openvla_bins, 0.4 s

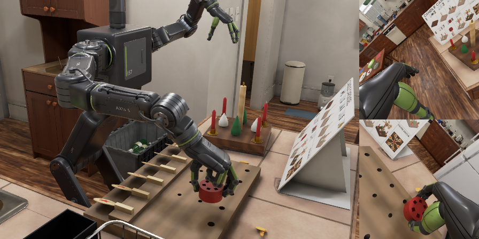R 77 165 849, -3 93 37, 99 8 -12, 51, tips 15 12 124, 24 79 125, 6 78 125, -10 41 57, -21 40 52. L 187 -355 1564, -3 93 37, -91 -18 37, 96, tips 15 12 123, 21 -106 124, 4 -106 125, -13 -107 122, -28 -104 102. Base. Camera 563, 3 -93 -37

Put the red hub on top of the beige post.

149 72 174 129 93 114 98 128 128 128 128 128 128 128 128 128 128 129 127 128 129 127 128 128 128 128 128 128 255 128 128 128 128 128 128 128 128 128 128 128 128 128 128 128 128 128 128
